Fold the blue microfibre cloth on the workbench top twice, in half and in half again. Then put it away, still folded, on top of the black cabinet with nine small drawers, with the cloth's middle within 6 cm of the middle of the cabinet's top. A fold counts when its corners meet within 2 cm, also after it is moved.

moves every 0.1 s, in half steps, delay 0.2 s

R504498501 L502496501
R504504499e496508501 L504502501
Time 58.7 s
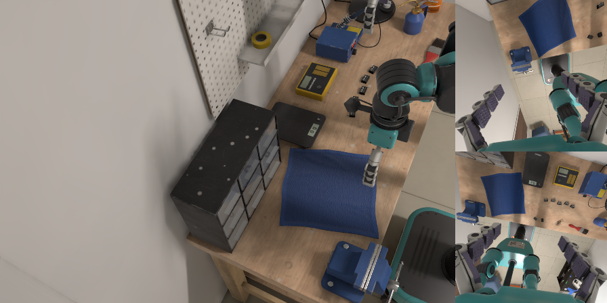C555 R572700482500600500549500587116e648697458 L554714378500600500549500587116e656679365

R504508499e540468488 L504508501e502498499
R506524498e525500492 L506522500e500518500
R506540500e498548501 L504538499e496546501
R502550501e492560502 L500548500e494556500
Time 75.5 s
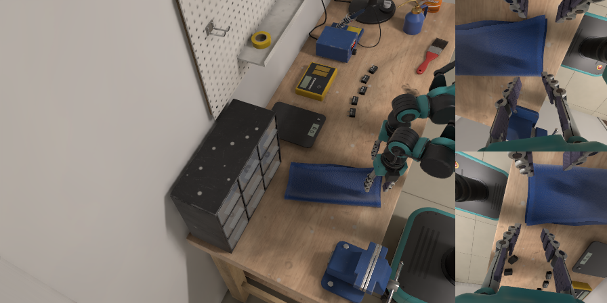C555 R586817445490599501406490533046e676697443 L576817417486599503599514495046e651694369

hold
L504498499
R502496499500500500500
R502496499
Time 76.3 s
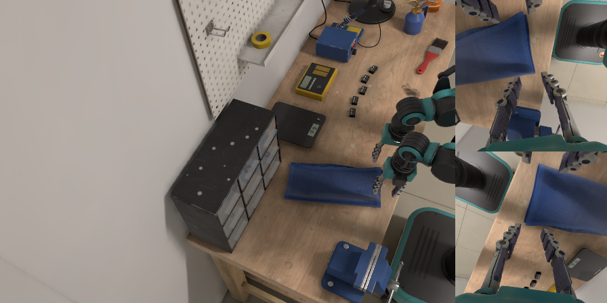C555 R586818444487599503403486519046e677696443 L581818414486599503597514480046e655694366

R501592502500508500500 L489594505500506500500
R502576501500506500500 L494578502500506500500
R504552501 L500554500
R504528499499504498500 L502528499499504498500
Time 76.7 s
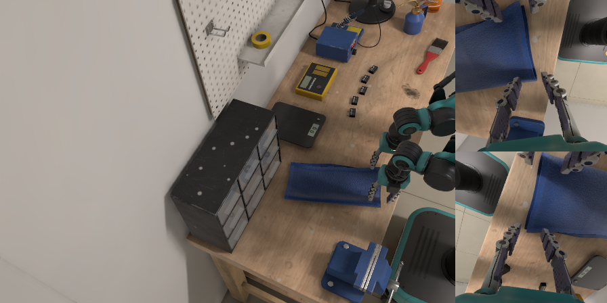C555 R586830445486599503404486523046e667700443 L579830415486599503596514478046e642695375

hold
hold
R500498500500500500500
hold
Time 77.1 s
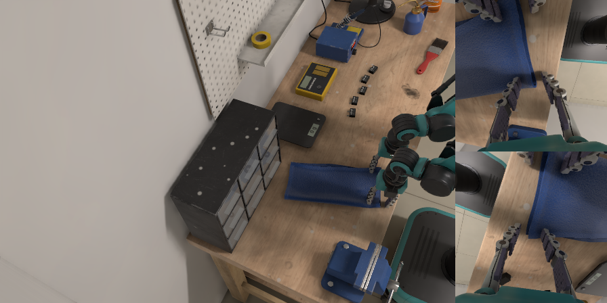C555 R586838445487599503404487525046e660703443 L578838415487599503596514475046e633698381

hold
R502498501
R502500501 L502500499
R502502499 L502502499
R502502499 L502502499
R502502499500500500460 L500502500501500502460
R502502499500500500460 L500502500501500502460
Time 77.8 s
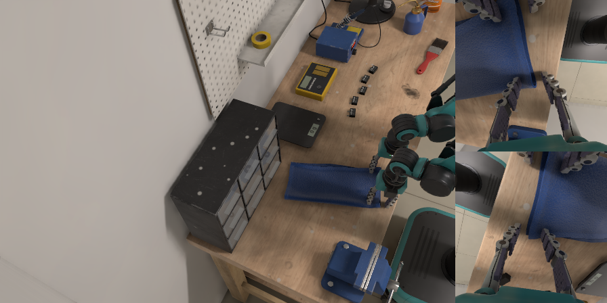C555 R586838445487599503404487525046e660703443 L578838415487599503596513475046e633698381

R500502500498500501460 L500502500500500500460
R500500500500500500490
R500500500500500500495 L500500500499500502468
R502502499
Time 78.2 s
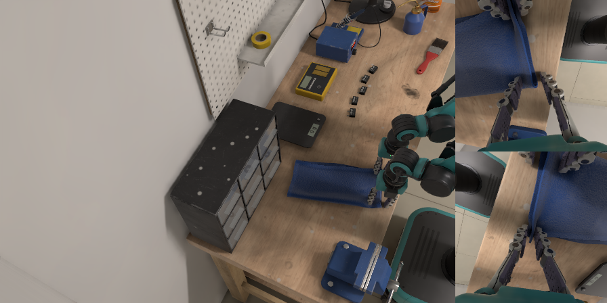C555 R586838445487599503404486525007e659703443 L579838415487599503596513475032e632698381

R502502499500500500492 L504502499
R502502499500500500494 L502502499500500500500
hold
R502500499
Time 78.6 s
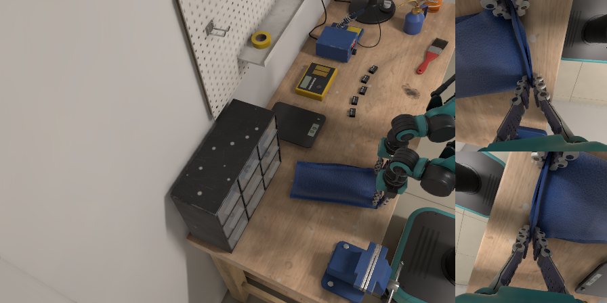C555 R586838445487599503404486525007e660703443 L578838415486599503596514475007e632698382

hold
R502502499
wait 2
R504484499498500494500 L504484499499500496500
R508462498497500490500 L508462498498500494500
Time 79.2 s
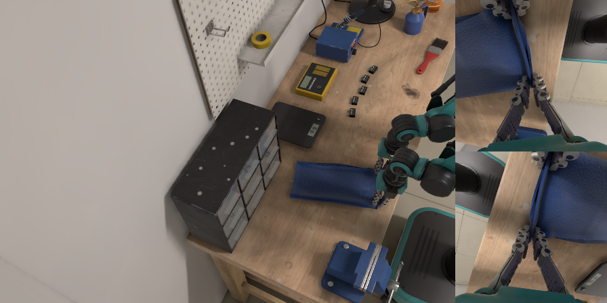C555 R586838445487599503404486525008e660703443 L578838415486599503596514475007e632698382

R515436495495500485500 L513436496498500492500
R525414492495502483500 L523414493498502492500
R536398489494502481500 L530396489498502492500
R540388488494502481500 L532384488497502490500
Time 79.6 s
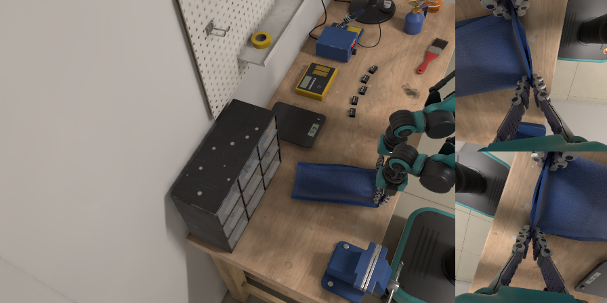C555 R587832444492600502404492525007e663702443 L579832414490599502596511475007e637697378

R526382490494502481500 L519380492499502490500
R499384496495502478500 L495384497499502490500
R454412508495502478500 L452412508499502490500
R413446516495500478500 L413444516497502490500
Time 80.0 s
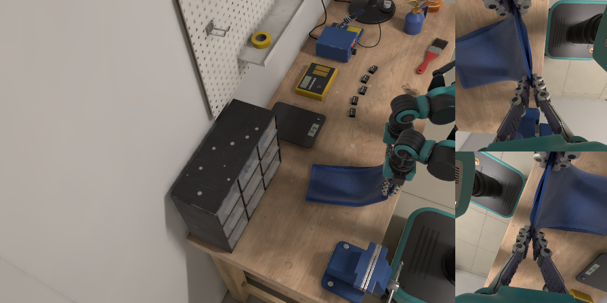C555 R592814442503600498404503527007e676697443 L583814413495600501596505474007e655694366

R384480523494500479500 L386478523496500489500
R374502526494502479500 L375502524496502489500
R380522524494502479500 L382522524497502490500
R394538522494502481500 L393536520498502492500
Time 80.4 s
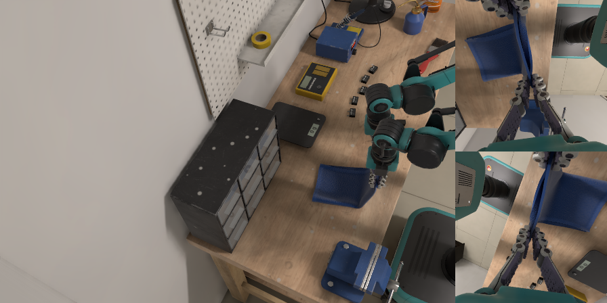C555 R578806445515599495405516527007e667700444 L569806415501600499596498473007e651694368

R412546519495500483500 L413544516498502492500
R431546515495502485500 L433544512498500492500
R459532509 L461532508
R482516503498500494500 L482516503499500498500
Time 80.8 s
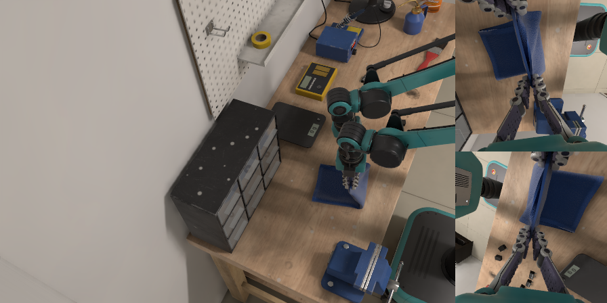C555 R561812449527596492408528527007e645713447 L552812419507600498596493472007e631698378

L496502501
hold
hold
hold
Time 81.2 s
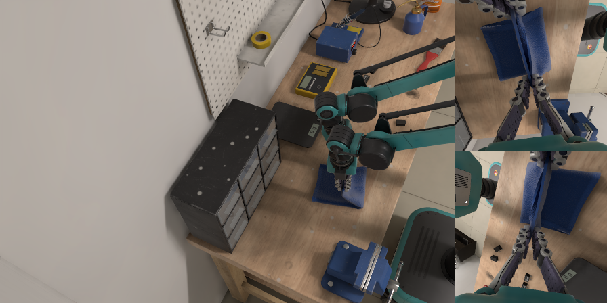C555 R557815450530595491409531527006e637720448 L548815420509600498596491472007e624701381

hold
R502496501
hold
R499498502 L501496502
R483502505500502500500 L481500506500502500500
R464512511500504500500 L460506512500504500500
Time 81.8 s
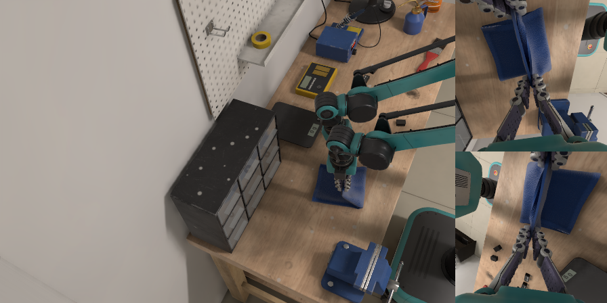C555 R557815450530595491409531527006e637720448 L548815420509600498596491472007e624701381

R446534515 L440532516
R438558517502506499500 L434558518500506500500
R442570516 L436574517
R448570516501506502500 L444574515500506500500
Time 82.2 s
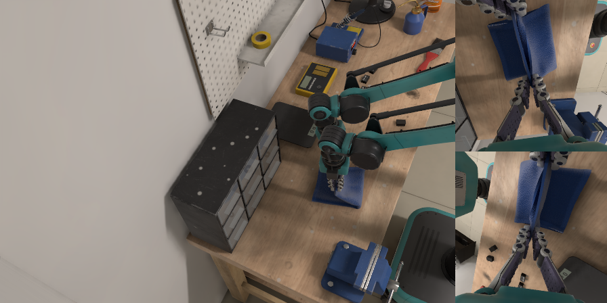C555 R552817451530595490409531528006e633724448 L543817421509600498595491471007e619704383

R458556513501506502500 L454560512
R466540511 L464542511499504502500
R479522506 L477522507
hold
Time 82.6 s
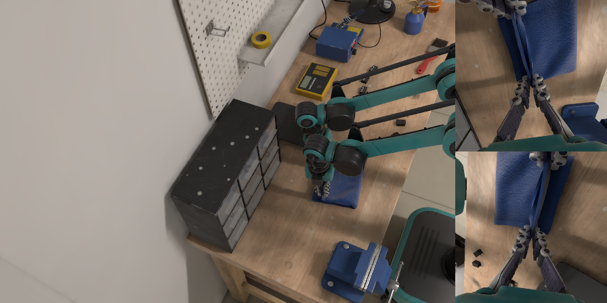C555 R542829453530595490410531531006e624736450 L533829424509600497594490468007e607712388

L499500502500502500500
R502498501
hold
hold
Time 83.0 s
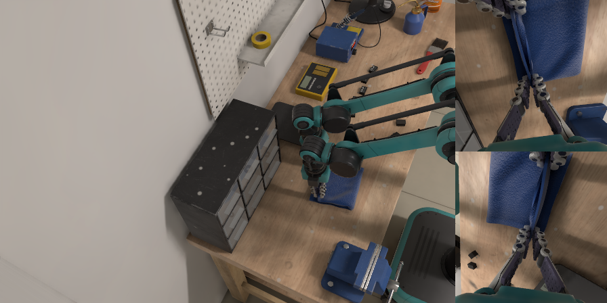C555 R539832454529595490410531532006e622740450 L530832425508600497594491467007e604715389

hold
hold
R502496501
hold
hold
R502498501500500500523 L502496499500500500523
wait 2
R502496501
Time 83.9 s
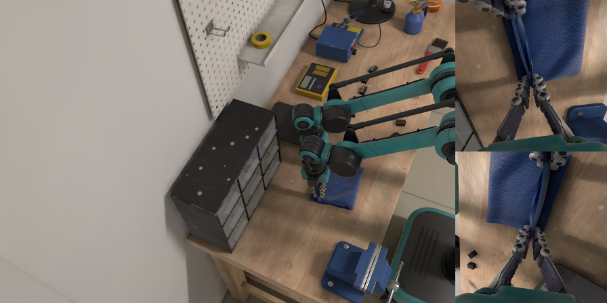C555 R539832454529595490410531532006e622740451 L530832425509600497594491467007e604715389

hold
hold
R501482504501502502500 L504488501501500502500
R497458509 L502472501
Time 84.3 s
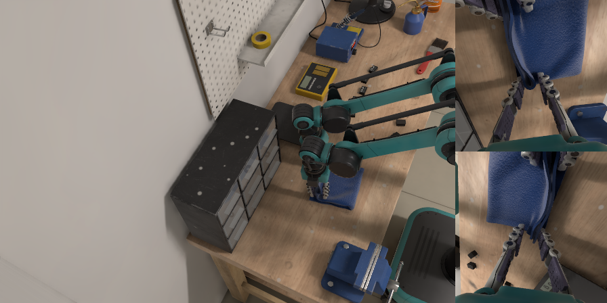C555 R539832454529595490410531532030e622740451 L530832425509600497594491467030e604715389

R498430521502504506500 L507452504502500506500
R505406536504506511500 L516436505504502511500
R519394555507508515530 L531432507505502515528
R532390570507510517500 L551434509505502517500
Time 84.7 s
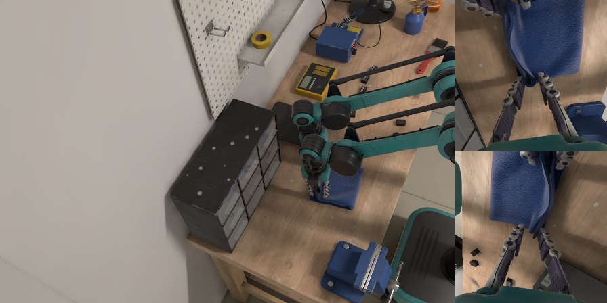C555 R539829455529595490410530533030e623738451 L530830425508600497594491467030e606713389

R542394583507510517500 L565444514507502517500
R551400591508510519500 L576458516507502517500
R557406598508510519500 L584472516507504517500
R560410599508510519500 L591482516505504517500
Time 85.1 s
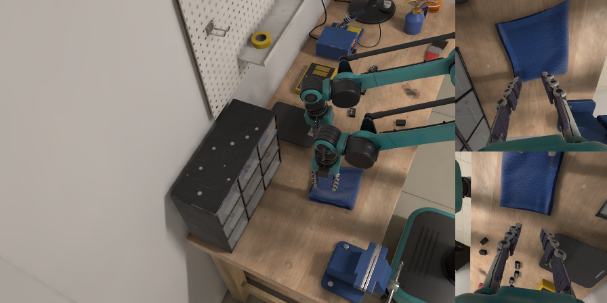C555 R542811466520598492410521538054e633725454 L536819426499600500594501466055e618705385

R560416599507510517500 L590490514505502517500
R557424596507510517500 L584496514507502515500
R550436587509510514500 L573502513507502515500
R542450575509510514500 L562506510506502513500
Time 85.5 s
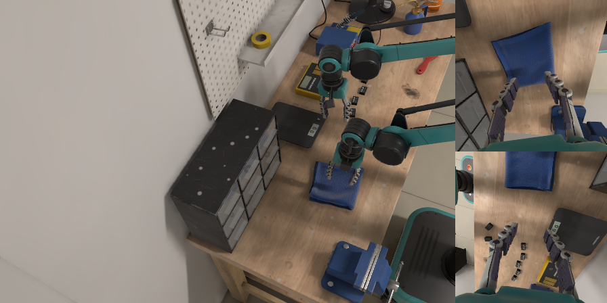C555 R551796482509599495411510544060e647712457 L550815429489599504593511464058e632698380

R532466555505508511500 L544506507505502511500
R518480532 L526504503
hold
L504498501500500500500
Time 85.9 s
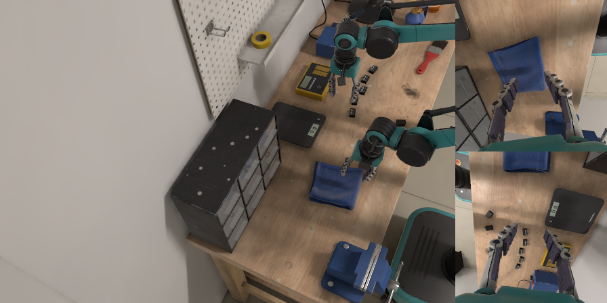C555 R559787494501600499413501549060e657706459 L560816430481598507591520464058e640696377

R502496499502500499500 L502498499
hold
hold
hold
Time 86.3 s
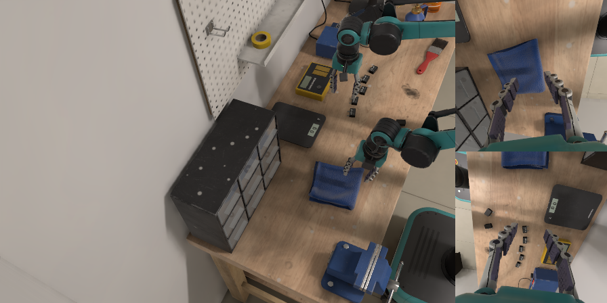C555 R559786496500600499413500550060e658705459 L562817431480598508591521464058e641696376

hold
R501498498
R501498496
L501498498
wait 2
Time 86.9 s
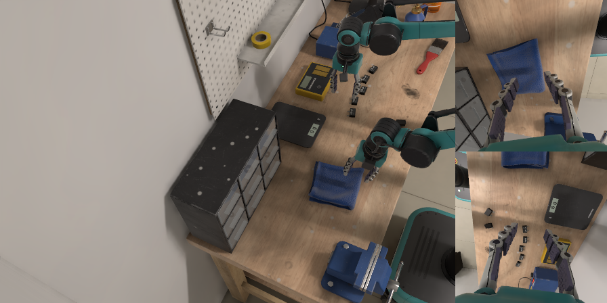C555 R559786496500600500413500550060e658705459 L562817431480598508591521464058e641696377

R502496499
hold
L502502499
L502530501
L501560502500502500500
L501584502
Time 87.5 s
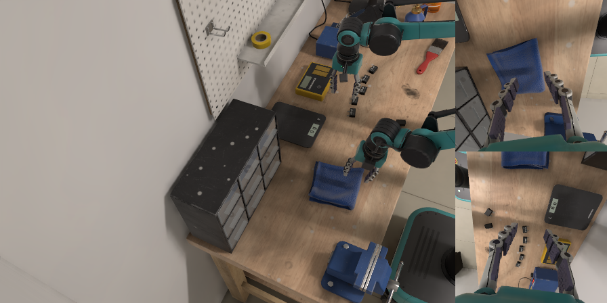C555 R559786496500600500413500550060e658705459 L562817430480598508591521464058e641696377

L500592500500504500500
L502576499
L503554497
L504528499
